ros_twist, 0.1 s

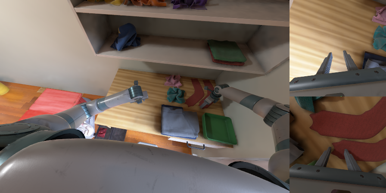R 624 -463 823, 2 -1 -100, 72 -70 2, 54. L 500 114 950, 34 1 -94, 40 -91 14, 45. Base. Head 10 58. Camera 124 10 1641, 52 9 -85, 17 -98 0

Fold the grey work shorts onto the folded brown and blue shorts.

right_twist: {linear: {x: 0.000, y: 0.000, z: 0.000}, angular: {x: 0.00, y: 0.00, z: 0.00}}
right_gripper: {position: 0.054}
left_twist: {linear: {x: 0.000, y: 0.000, z: 0.000}, angular: {x: 0.00, y: 0.00, z: 0.00}}
left_gripper: {position: 0.045}
cmd_vel: {linear: {x: 0.000, y: 0.000}, angular: {z: 0.00}}
head: {pan: 0.00, tilt: 0.00}
